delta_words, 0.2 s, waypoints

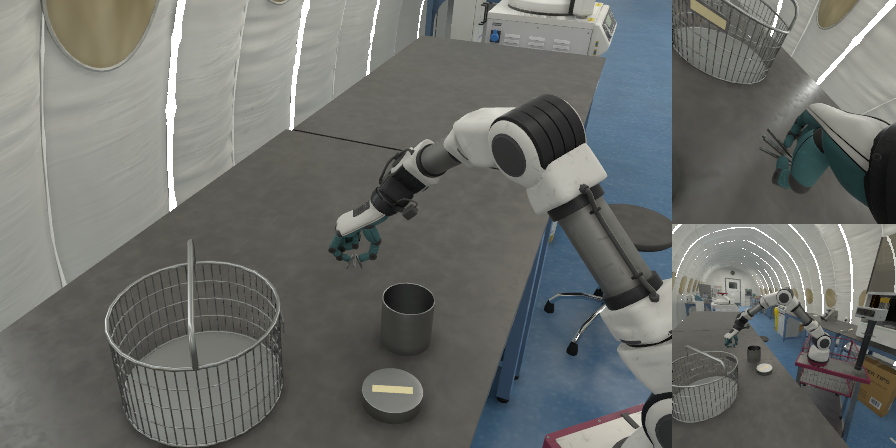R 45 743 1093, 0 100 0, -100 0 2, 7, tips 17 30 107, 18 61 108, 6 44 65, -10 42 58. Camera 831, 0 51 86, 100 -1 0

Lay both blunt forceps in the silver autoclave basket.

R left 7 up 43 near 10 ccw 1 tipleft 1 close 4t499502498i501496499m500500501r500499501
